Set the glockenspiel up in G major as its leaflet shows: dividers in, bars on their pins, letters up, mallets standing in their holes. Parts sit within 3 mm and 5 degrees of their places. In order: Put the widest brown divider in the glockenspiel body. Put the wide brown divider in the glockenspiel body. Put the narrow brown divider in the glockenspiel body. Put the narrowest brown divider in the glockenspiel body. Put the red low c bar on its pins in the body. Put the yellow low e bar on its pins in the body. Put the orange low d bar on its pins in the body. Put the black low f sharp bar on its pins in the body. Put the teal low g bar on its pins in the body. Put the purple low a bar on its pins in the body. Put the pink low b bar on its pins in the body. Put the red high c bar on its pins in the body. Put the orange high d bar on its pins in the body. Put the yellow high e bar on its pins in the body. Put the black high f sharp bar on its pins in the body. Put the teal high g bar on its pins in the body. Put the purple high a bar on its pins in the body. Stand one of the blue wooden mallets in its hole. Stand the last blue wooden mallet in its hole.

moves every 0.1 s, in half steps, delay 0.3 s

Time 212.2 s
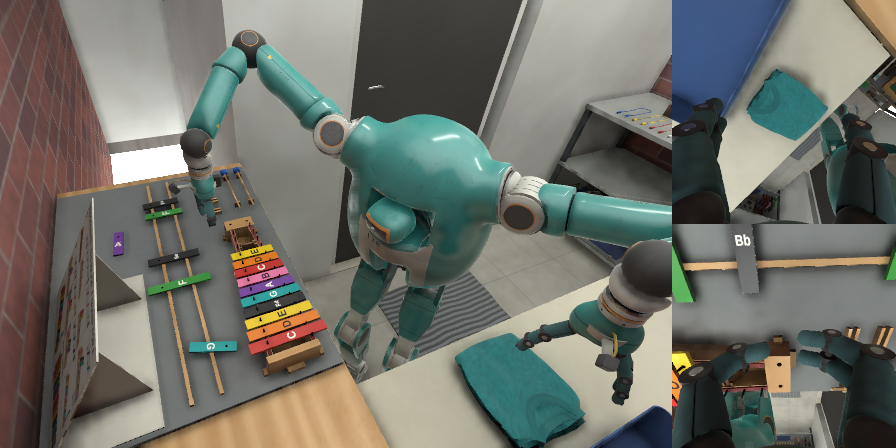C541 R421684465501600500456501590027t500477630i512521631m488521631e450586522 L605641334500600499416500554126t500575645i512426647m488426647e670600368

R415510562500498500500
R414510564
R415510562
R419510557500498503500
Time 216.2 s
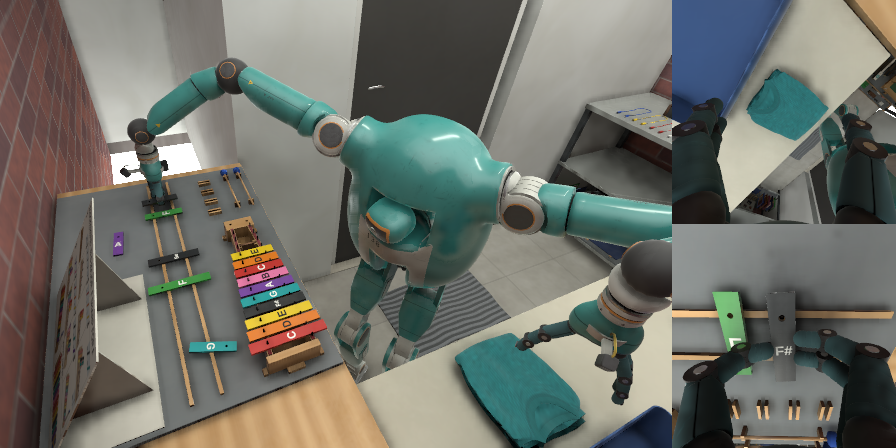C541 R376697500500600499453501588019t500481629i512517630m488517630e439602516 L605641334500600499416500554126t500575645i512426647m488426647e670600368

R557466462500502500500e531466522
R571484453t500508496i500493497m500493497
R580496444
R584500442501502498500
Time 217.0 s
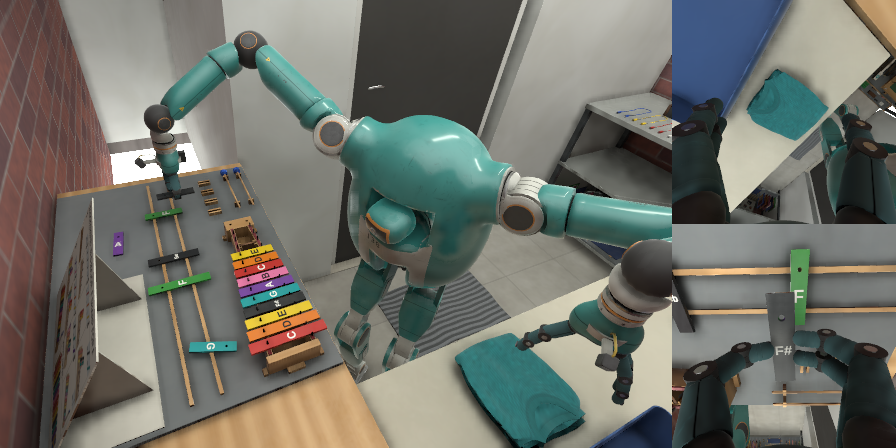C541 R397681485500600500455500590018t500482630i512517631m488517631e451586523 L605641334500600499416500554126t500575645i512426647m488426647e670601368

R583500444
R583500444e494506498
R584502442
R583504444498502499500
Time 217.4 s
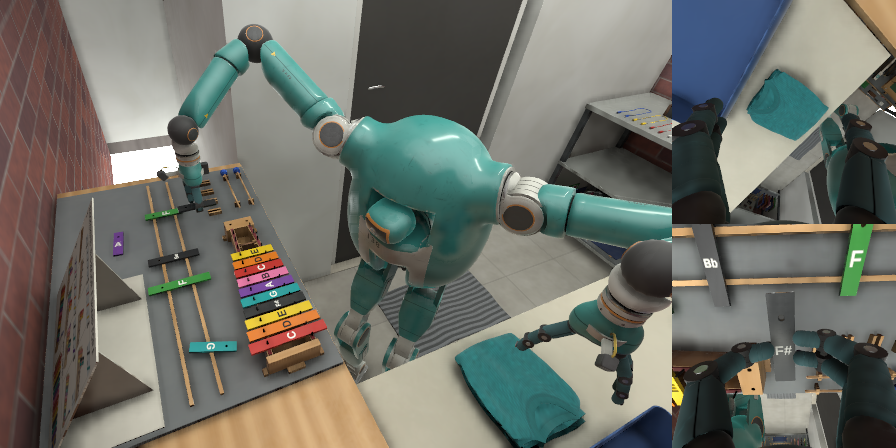C541 R416681472499600500456500590018t500482630i512517631m488517631e454582523 L605641334500600499416500554126t500575645i512426647m488426647e670601368

R581508445
R579508446
R572510451500502500500
R558510461
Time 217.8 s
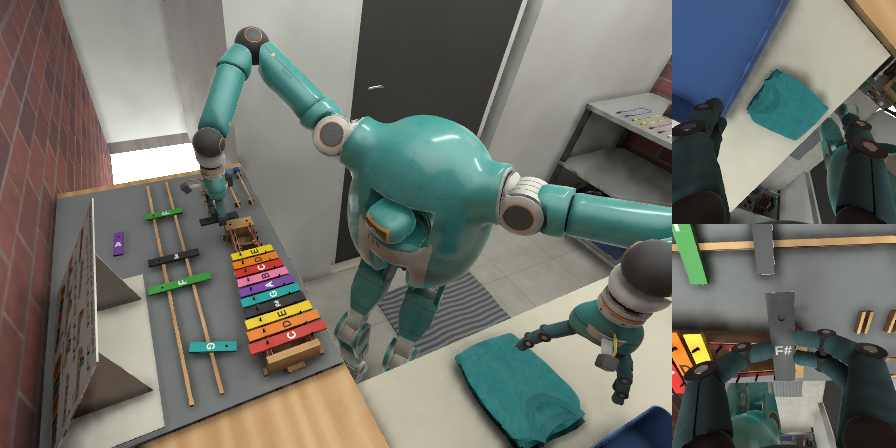C541 R434682459500600500457500590018t500482630i512517631m488517631e451585521 L605641334500600499416500554126t500575645i512426647m488426647e670601368

R544508470
R528506478
R519504487
R510502493
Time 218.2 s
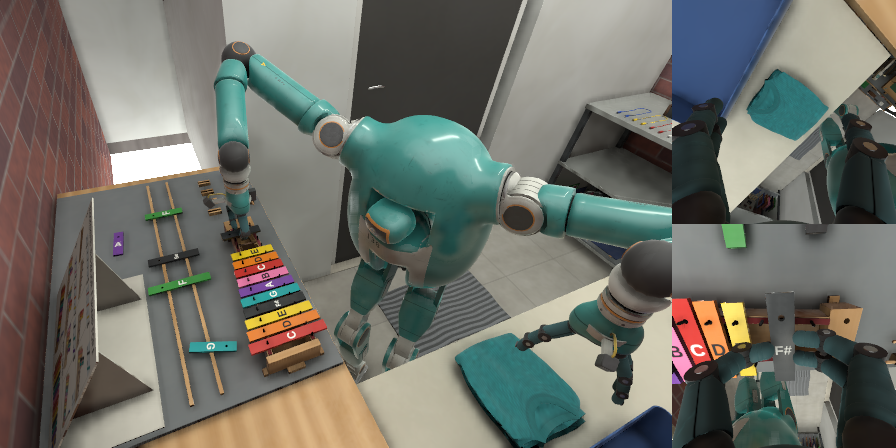C541 R450684448499600500458500591018t500482630i512516631m488516631e442593516 L605641334500600499416500554126t500575645i512426647m488426647e670601368

R505500496
Rt500504499i500495499m500495499
Rt500498504i500500502m500500502
R500502500t500499505i500498503m500498503
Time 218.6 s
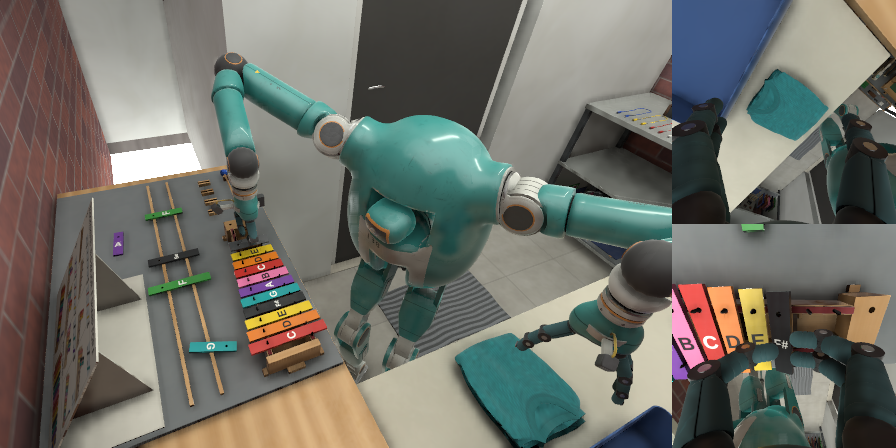C541 R454685445500600500458500591007t500488626i512512629m488512629e439599513 L605641334500600499416500554126t500575645i512426647m488426647e670601368

Rt500501503i500498502m500498502
R500500500t500504501i500496501m500496501
R500500500t500505500i500495500m500495500
R500494500t500501500i500499500m500499500
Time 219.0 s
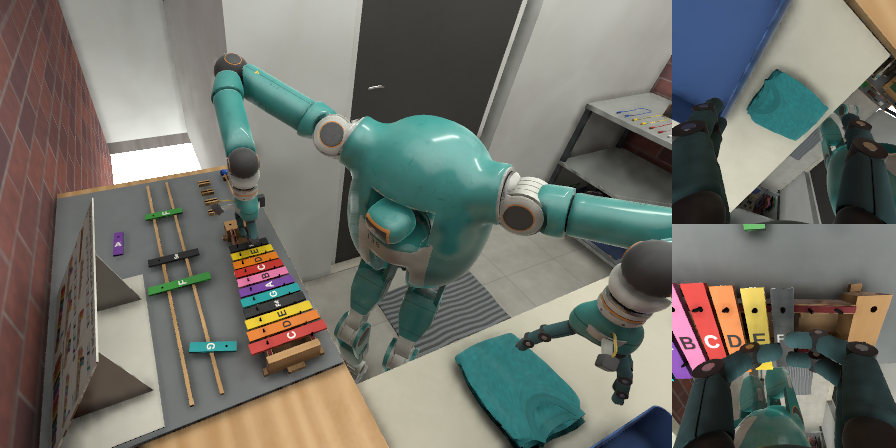C541 R455685445500600500458500591003t500489628i512509630m488509630e439599513 L605641334500600499416500554126t500575645i512426647m488426647e670601368

R500484497499502502500t500503498i500497498m500497498
R498482482499504502500t500499499i500501499m500501499
R495488462499506502500t500493500i500508500m500508500
R491498437498508503500t500486502i500514501m500514501
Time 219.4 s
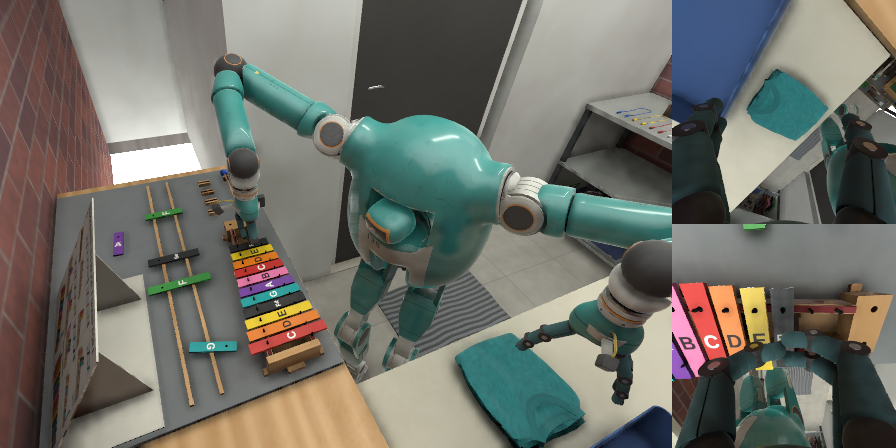C541 R455684445500600500458500591000t500493629i512505631m488505631e439599513 L605641334500600499416500554126t500575645i512426647m488426647e670601368

R488506417496510505500t500485502i500515501m500515501
R486512403496512505500
R486512396496512505500t500495500
R489512393495512506500e483566397
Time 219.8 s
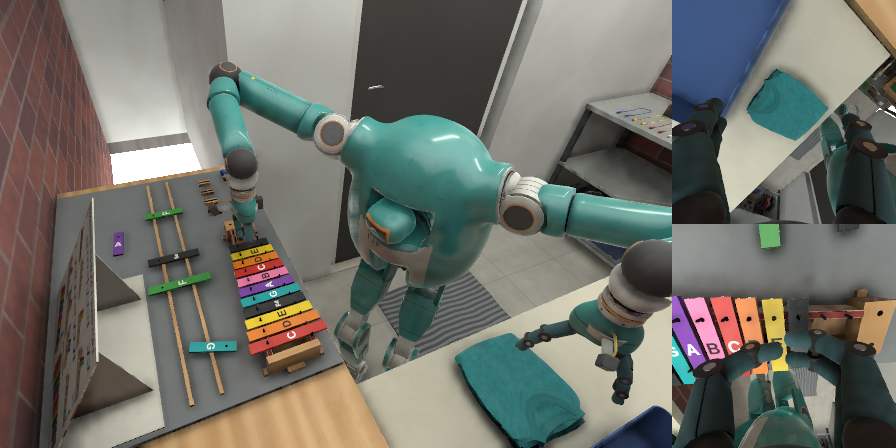C541 R454682437498600499462500592006t500488629i512511630m488511630e434606507 L605641334500600499416500554126t500575645i512426647m488426647e670601368

R489512393495512506500t500500499
R487510395495510506500
R487512395496510505500
R487512395496512505500
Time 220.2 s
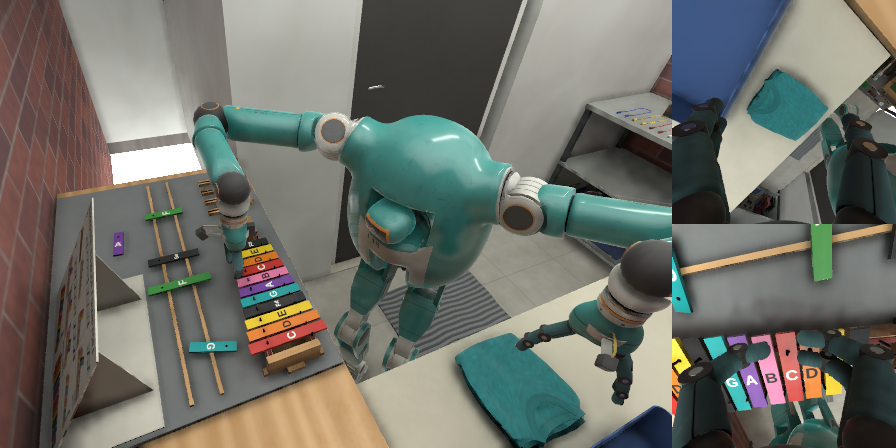C541 R451685415494600497470501595027t500478630i512521631m488521631e428624486 L605641334500600499416500554126t500575645i512426647m488426647e670601368

R488512397495512506500
R488516410495510506500
R490524429496508505500
R494530454498506503500
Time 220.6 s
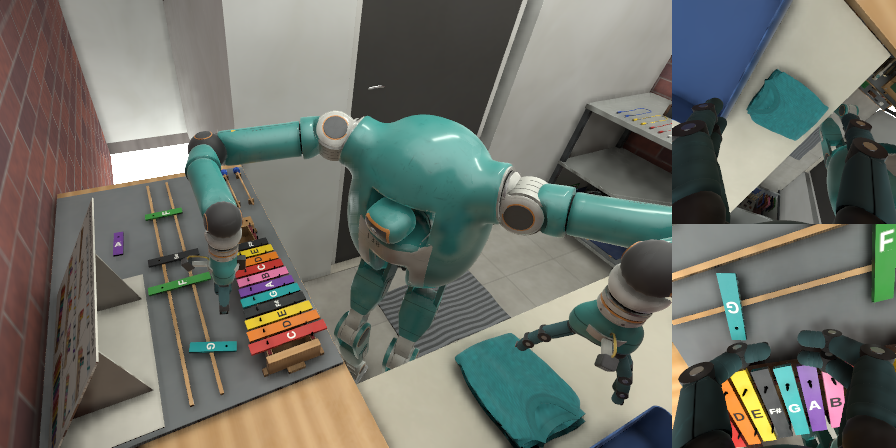C541 R448687391490599496478502598027t500478629i512521631m488521631e430633464 L605641334500600499416500554126t500575645i512426647m488426647e670600368

R496534478
R497528493
R500516500
R500506500
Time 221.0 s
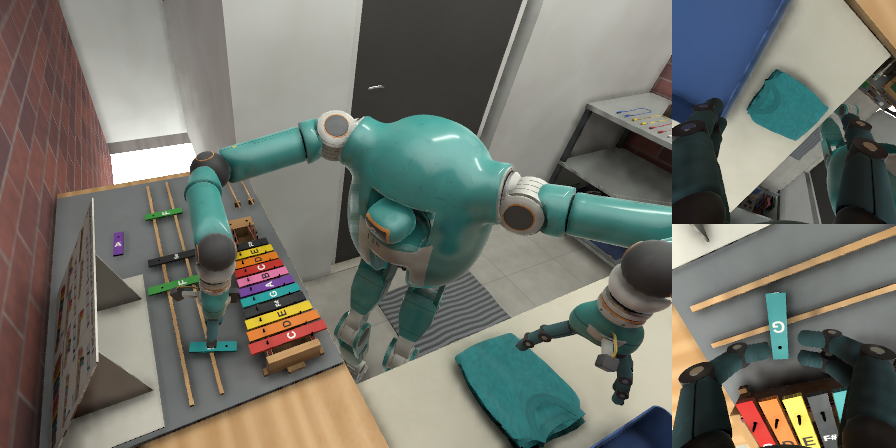C541 R446692375487599496484502599027t500478629i512521631m488521631e434637450 L605641334500600499416500554126t500575645i512426647m488426647e670600368

hold
hold
hold
hold
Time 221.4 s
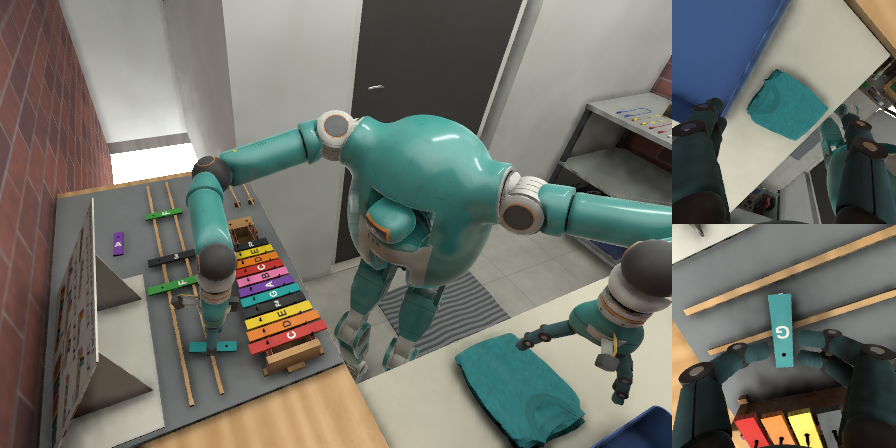C541 R446696374486599495484503599027t500478629i512521631m488521631e435639450 L605641334500600499416500554126t500575645i512426647m488426647e670600368

R500506500
R500516500500498500500
R501524498
R500528497499498502500
R500522497
R498514499t500504500i500496500m500496500
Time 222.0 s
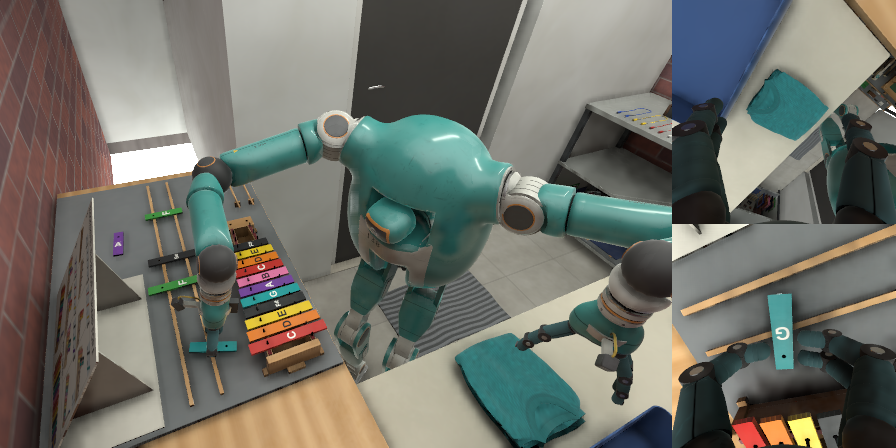C541 R446698374486599495484503599027t500478629i512521631m488521631e435639450 L605641334500600499416500554126t500575645i512426647m488426647e670600368

Rt500505500i500495500m500495500
Ri500495500m500495500
Rt500503500i500495500m500495500
Rt500498500i500499500m500499500
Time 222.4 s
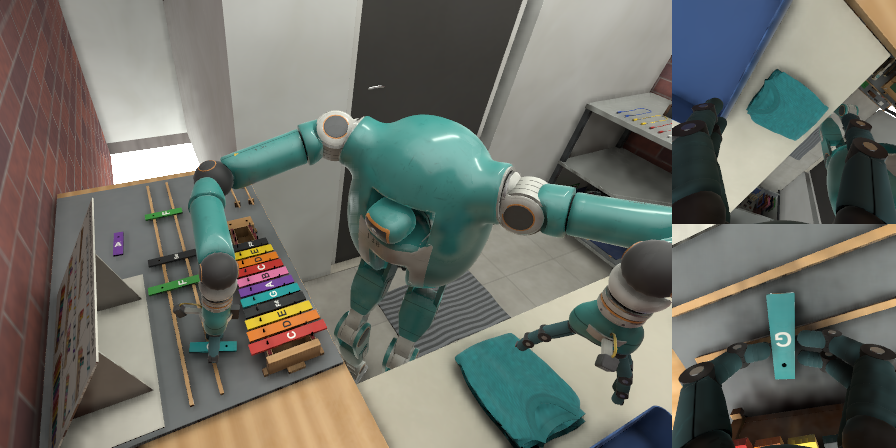C541 R446703374486599494483503598026t500478629i512521631m488521631e436642450 L605641334500600499416500554126t500575645i512426647m488426647e670600368

Rt500502498i500497498m500497498
Rt500505496i500495497m500495497
Rt500508496i500494497m500494497
Ri500494497
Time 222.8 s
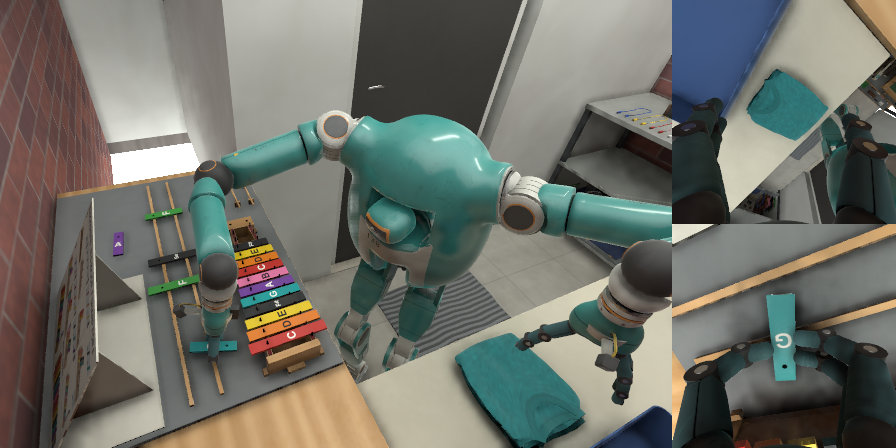C541 R446703374486599494483503598019t500481630i512517631m488517631e436642450 L605641334500600499416500554126t500575645i512426647m488426647e670600368

R500498500t500509496i500492497m500493497
R502494501
R502486501
R500476500500502500500
R500462500500508500500
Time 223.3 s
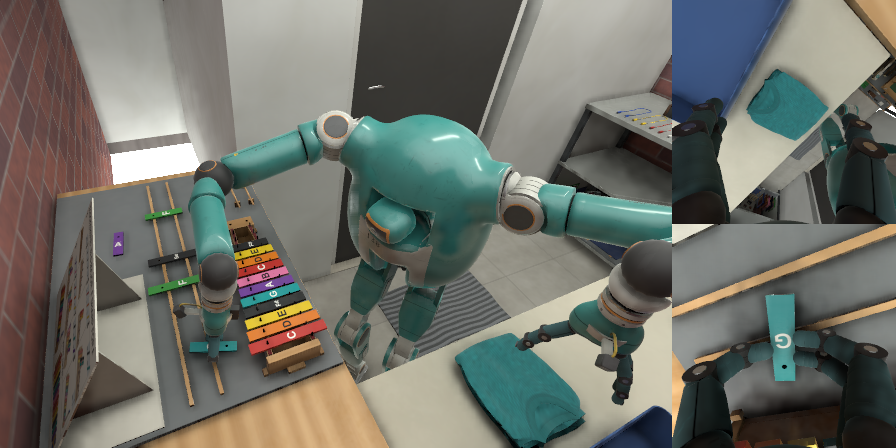C541 R446703374486599494483503598019t500481630i512517631m488517631e436642450 L605641334500600499416500554126t500575645i512426647m488426647e670600368

R500448500501518498500
R500438500501536498500
R500436503500552497500
R502446514501560496500
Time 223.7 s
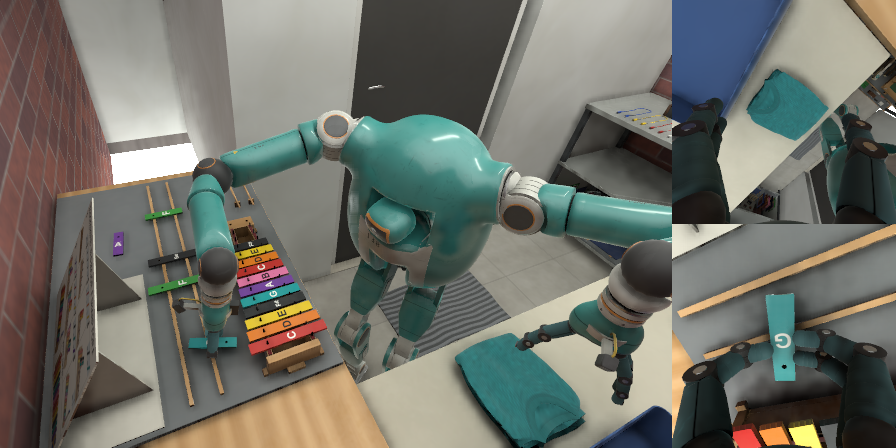C541 R446697374485599494485503599019t500481630i512516631m488516631e435639450 L605641334500600499416500554126t500575645i512426647m488426647e670600368

R502460528501562496500e493472507
R502476546501564496500e484470525
R502488558500564497500e482484542
R505498565498562496500e482498552
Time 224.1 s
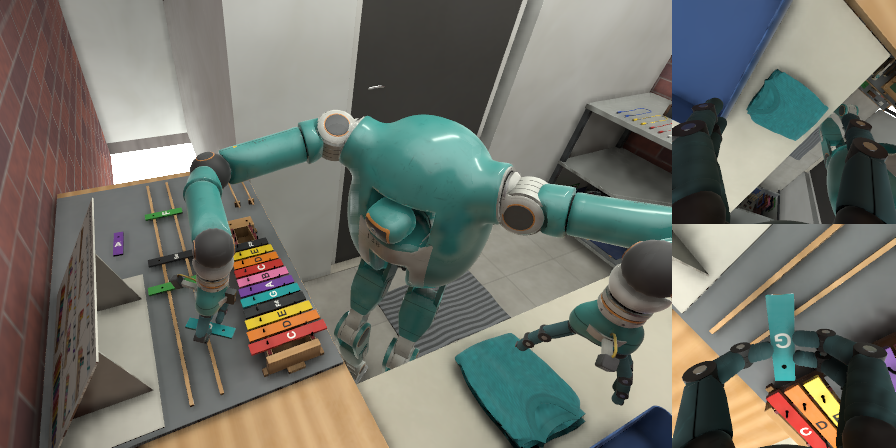C541 R446684375486599500521503598019t500481630i512516631m488516631e435634448 L605641334500600499416500554126t500575645i512426647m488426647e670600368

R505498568498562496500e483498557
R504502570499562494500
R504500570498562496500
R504500570498564496500
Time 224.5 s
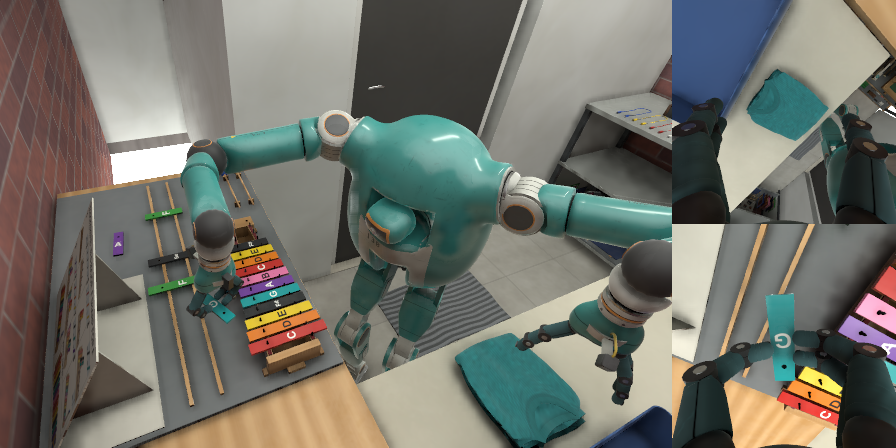C541 R447681387490599504564503577019t500481630i512516631m488516631e431630456 L605641334500600499416500554126t500575645i512426647m488426647e670600368

R504500570498564496500
R504502570497562498500
R507502569497562498500
R507500569498562499500
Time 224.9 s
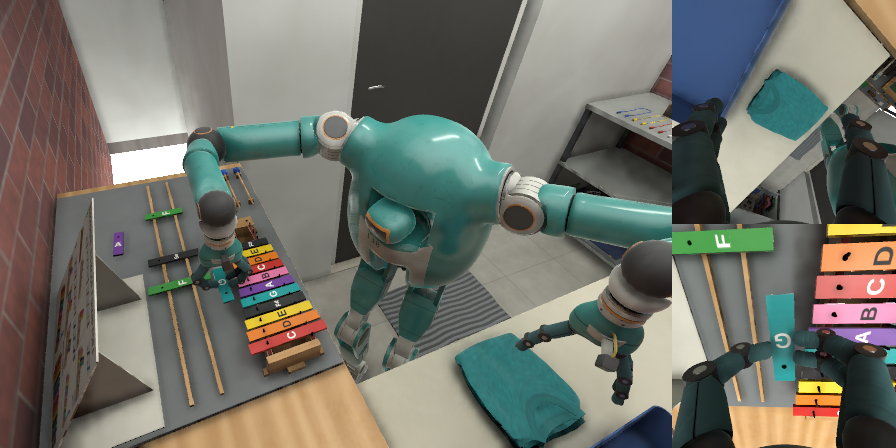C541 R448681403495600506592502539019t500481630i512516631m488516631e428629470 L605641334500600500416500554126t500575645i512426647m488426647e670600368

R504502570498562499500
R504504570497562498500
R506504571496562499500
R507504569497562500500
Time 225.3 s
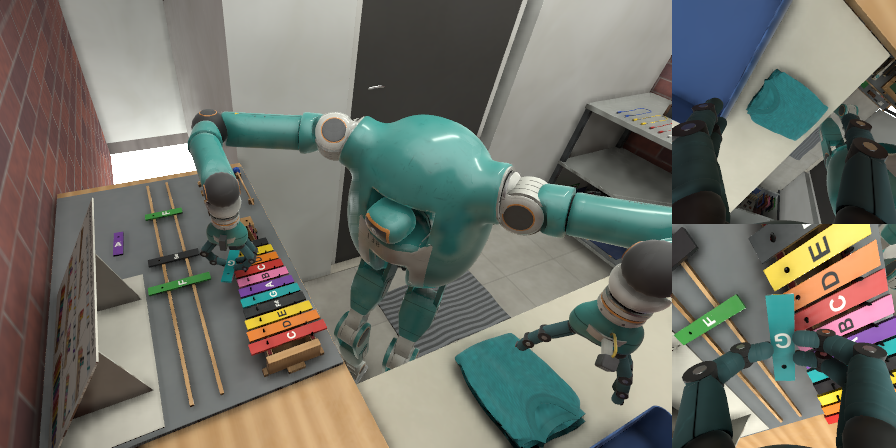C541 R449681418499600505600502493019t500481630i512516631m488516631e428625486 L605641334500600499416500554126t500575645i512426647m488426647e670600368

R507506569497562500500
R506508566497562500500
R506510564497558500500
R505508555498548499500
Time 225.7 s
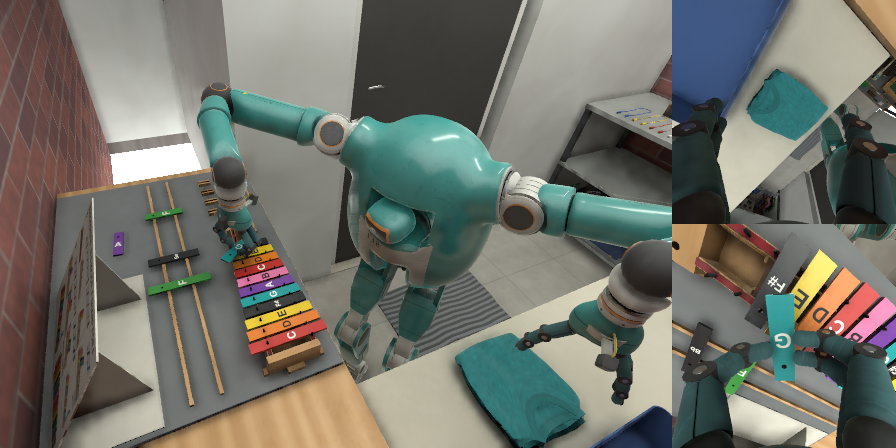C541 R450682433500600503585501448019t500481630i512516631m488516631e432613503 L605641334500600499416500554126t500575645i512426647m488426647e670600368

R502506541498538499500
R503504527500526500500
R503504517500516500500
R500502510500508500500
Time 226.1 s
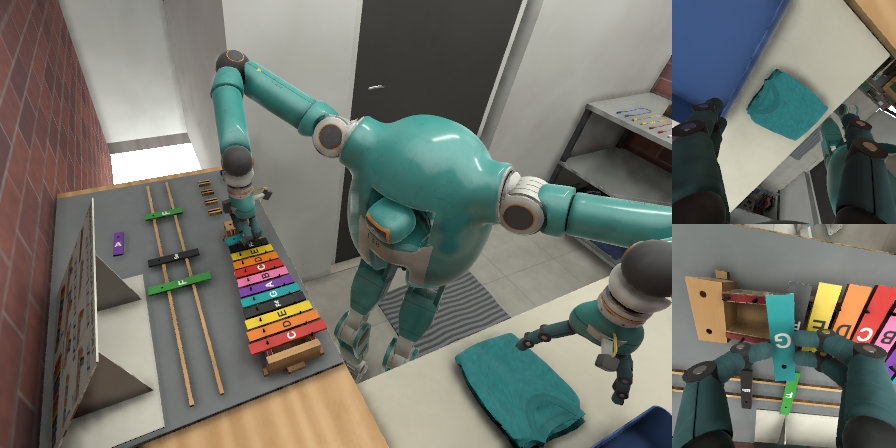C541 R451684447500600501555501417019t500481630i512516631m488516631e441595514 L605641334500600499416500554126t500575645i512426647m488426647e670600368

R498500506500504500500
hold
R500500500
hold
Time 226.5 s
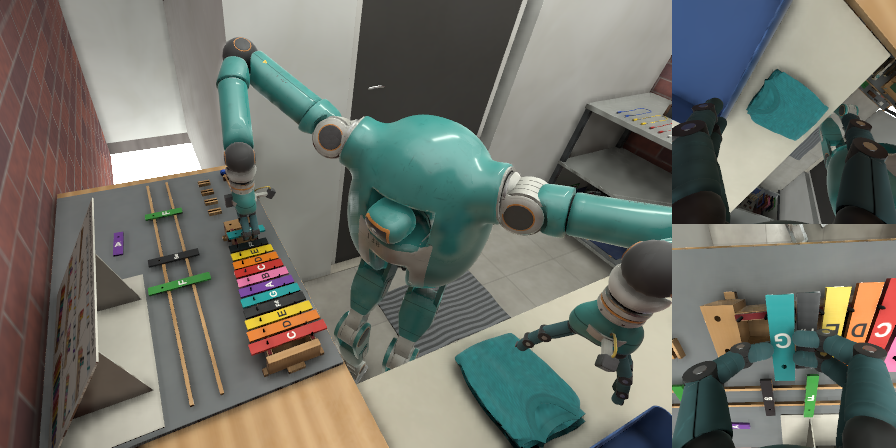C541 R452685451500600500543500410019t500481630i512516631m488516631e445589516 L605641334500600499416500554126t500575645i512426647m488426647e670600368

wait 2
R498506499
R496510499500502500500
R497516500t500510494
R498518499
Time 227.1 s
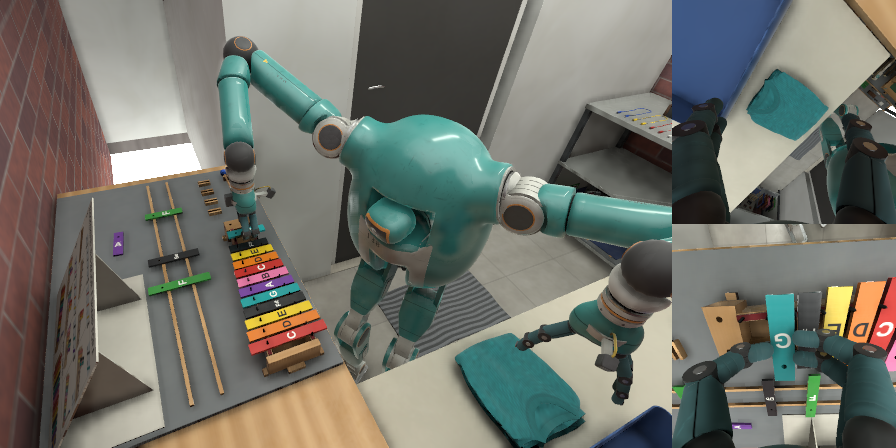C541 R452685452500600500542500409019t500481630i512516631m488516631e445589516 L605641334500600499416500554126t500575645i512426647m488426647e670600368

R500518500
R500516500t500507496i500494497m500495498
Rt500503498i500498499m500498499
Rt500499500i500501500m500501500
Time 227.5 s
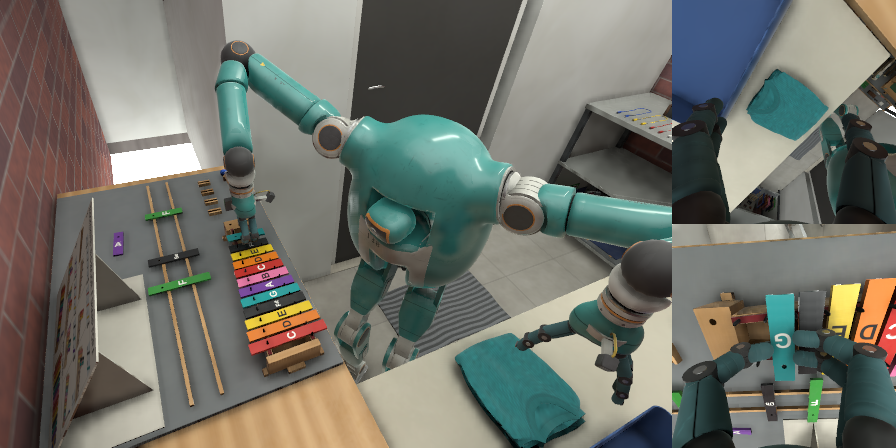C541 R451688451500600500541500409019t500481630i512516631m488516631e443591516 L605641334500600499416500554126t500575645i512426647m488426647e670600368

Rt500498500i500502500m500502500
R500500500t500496500i500504500m500504500
Ri500505500m500504500
Rt500498500
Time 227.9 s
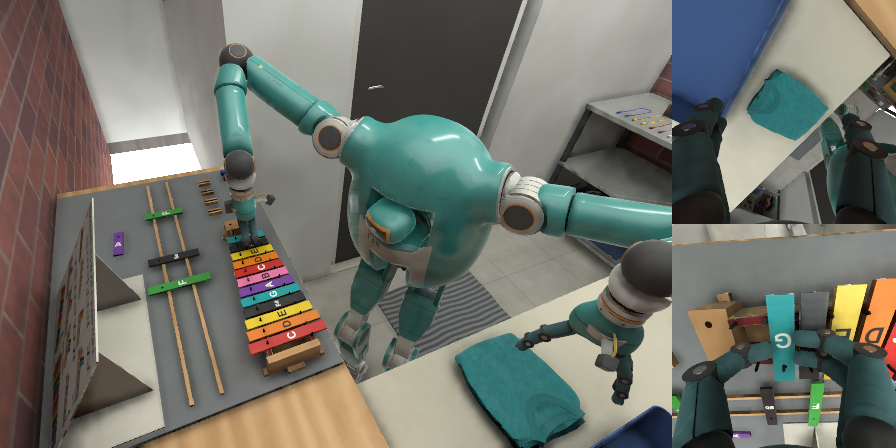C541 R451690452500600500541500409019t500481630i512517631m488517631e442593515 L605641334500600499416500554126t500575645i512426647m488426647e670600368

hold
R500498500
R500490500
R500480500500498500500
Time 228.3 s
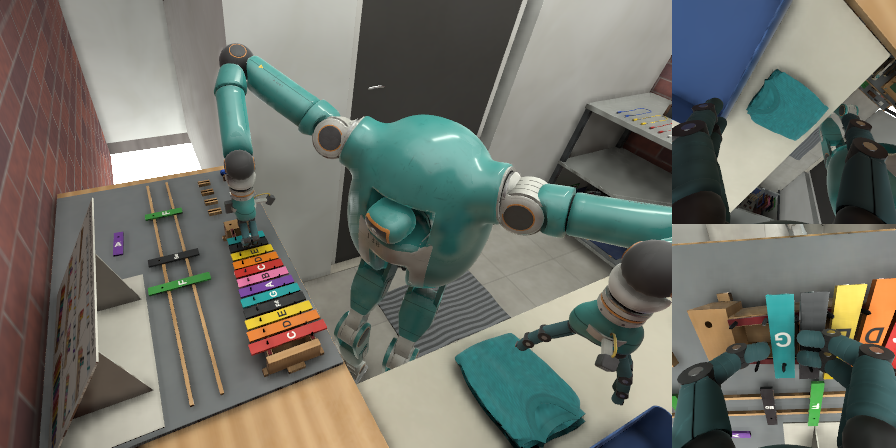C541 R451690452500600500541500409027t500477630i512521631m488521631e442593515 L605641334500600499416500554126t500575645i512426647m488426647e670600368

R499468502500492500500t500501500
R494460501500484500500
R480470500501478498500
R460486501503476500500i500499499
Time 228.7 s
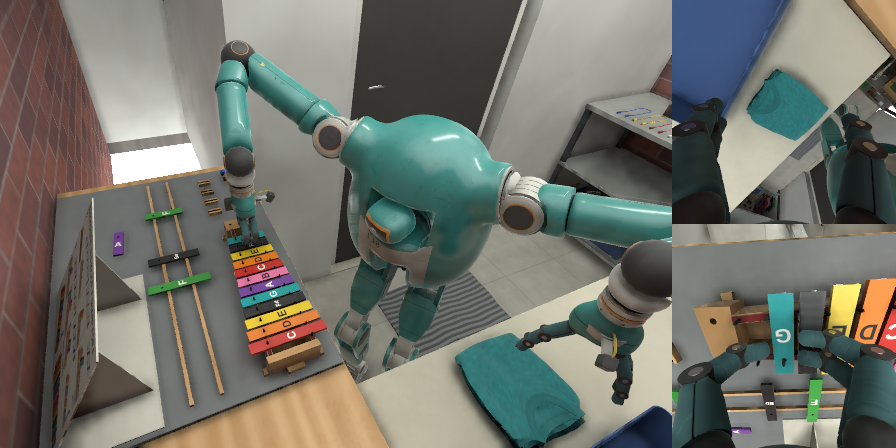C541 R451687452500600500543500410027t500477630i512522631m488521631e443591516 L605641334500600499416500554126t500575645i512426647m488426647e670600368

R437500501503470500500
R420508501503462500500
R406510504503456500500
R397510502502454501500
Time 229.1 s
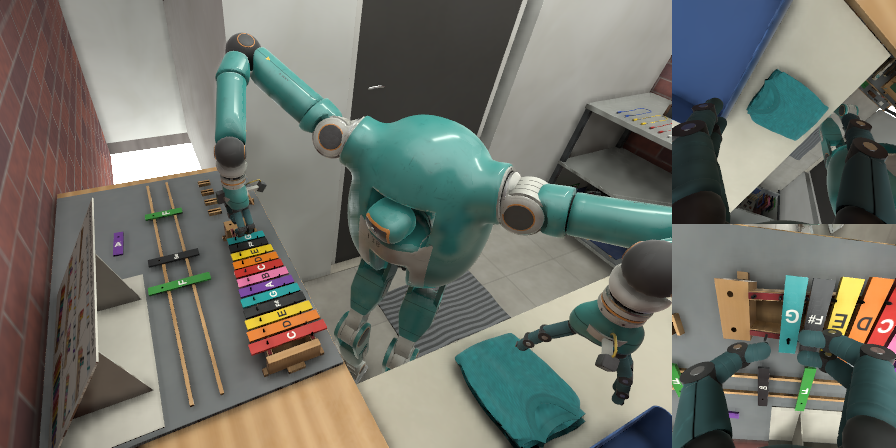C541 R445681452500600501557501418026t500478630i512521631m488521631e446587517 L605641334500600499416500554126t500575645i512426647m488426647e670600368

R396510501502452501500
R397512502503452502500
R396512504503452502500
R394512503502452504500
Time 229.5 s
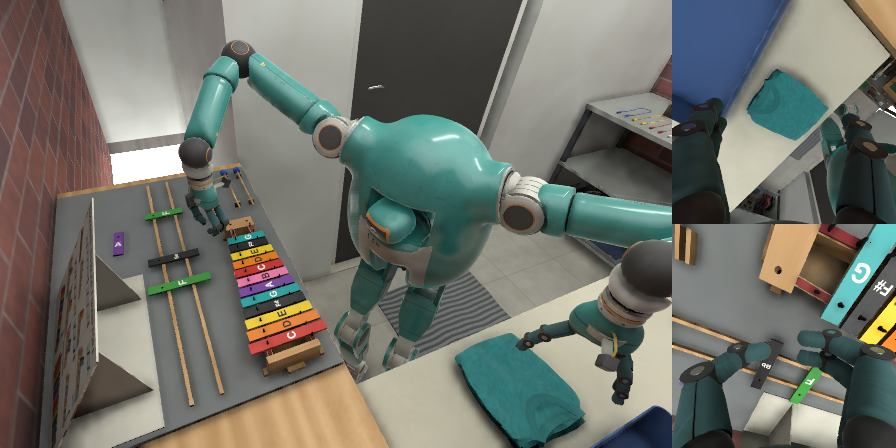C541 R424684452500600503581501441026t500478630i512521630m488521631e443591516 L605641334500600499416500554126t500575645i512426647m488426647e670600368

R396510501502452504500
R396510501502452504500
R396510501502452504500
R394510503502452504500
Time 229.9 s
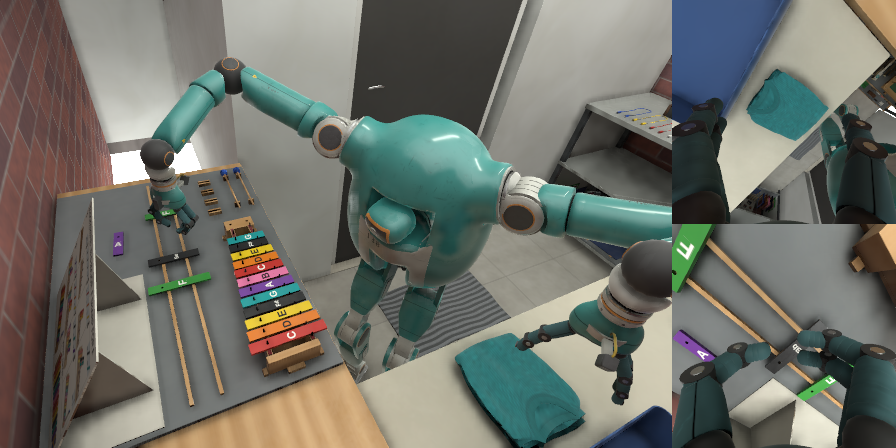C541 R401687453498600504596503474026t500478630i512521630m488521631e438601513 L605641334500600499416500554126t500575645i512426647m488426647e670600368

R397510502502454504500e480552453
R402512503501456506500
R418518500501462506500
R438528500500470503500
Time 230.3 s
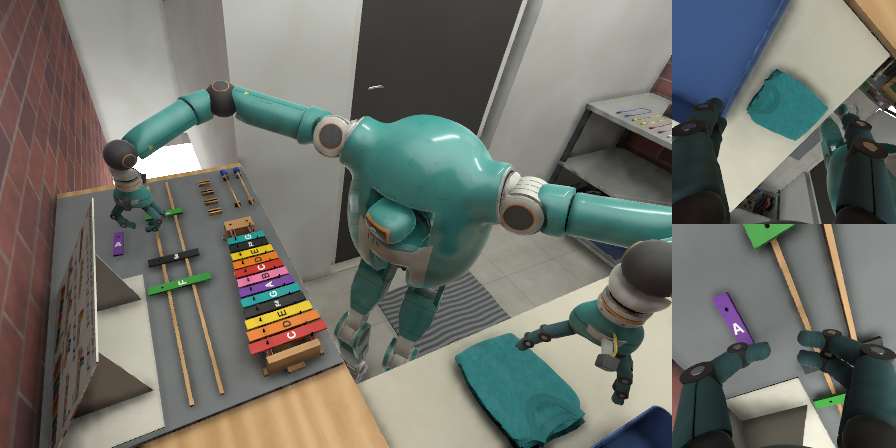C541 R378689454496600504600504509026t500478630i512521630m488521631e432615506 L605641334500600499416500554126t500575645i512426647m488426647e670600368

R464532499500482503500
R483530500
R494520501
R500510500
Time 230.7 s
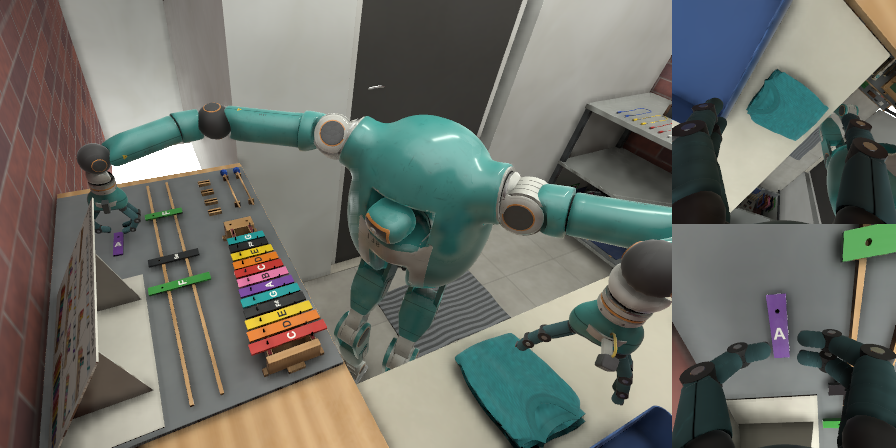C541 R362694455494600503594504534026t500478630i512521630m488521631e429625494 L605641334500600499416500554126t500575645i512426647m488426647e670601368

R500504500
hold
hold
hold
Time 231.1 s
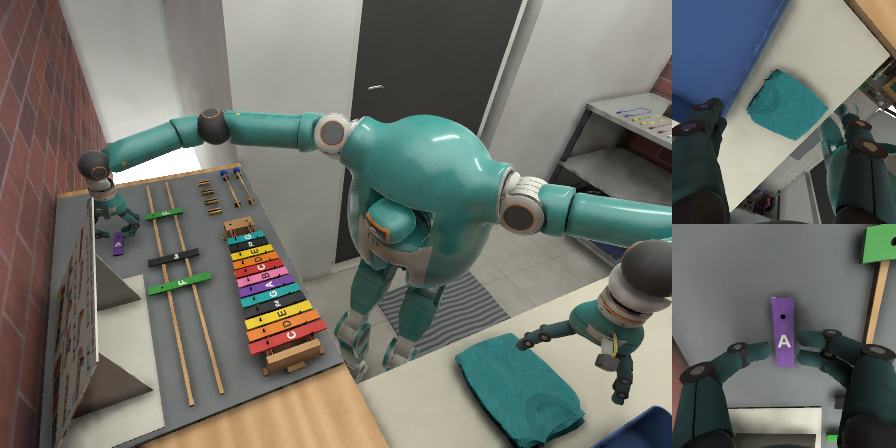C541 R361698455493600503593505536026t500478630i512521630m488521631e428628491 L605641334500600499416500554126t500575645i512426647m488426647e670600368

hold
R500506497
R500516497
R500526497
R500530497
R500524497
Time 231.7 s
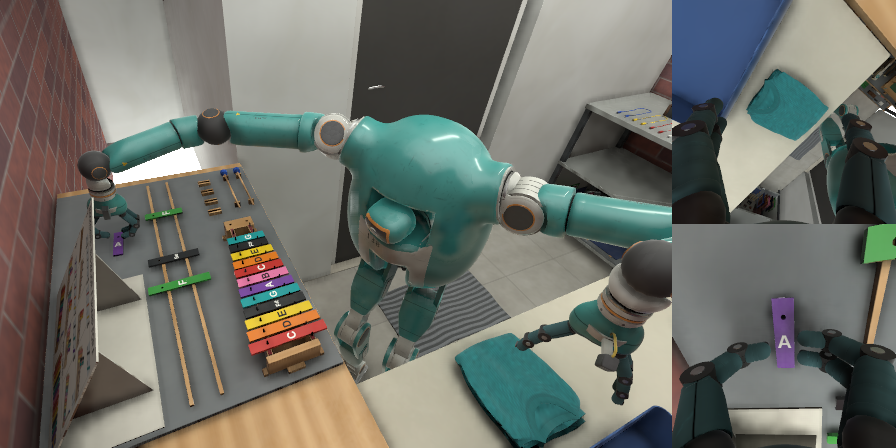C541 R361698455493600503593506535026t500478630i512521630m488521631e428628491 L605641334500600499416500554126t500575645i512426647m488426647e670600368

R500514500t500504500i500496500m500496500
Rt500505500i500495500m500495500
Rm500495500
Rt500503500i500495500m500495500
